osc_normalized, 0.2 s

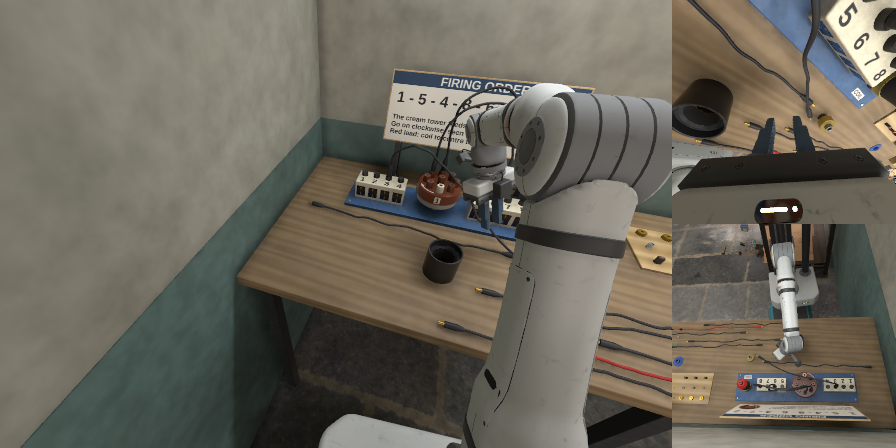R 596 -91 118, -19 -32 -93, 60 -78 15, 25. Base. Camera 5 167 599, 72 15 -68, 21 -98 0

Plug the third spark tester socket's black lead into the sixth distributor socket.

[0.014, -0.191, -0.093, -0.052, 0.158, 0.132, 0.55, 0.000, 0.000, 0.000]
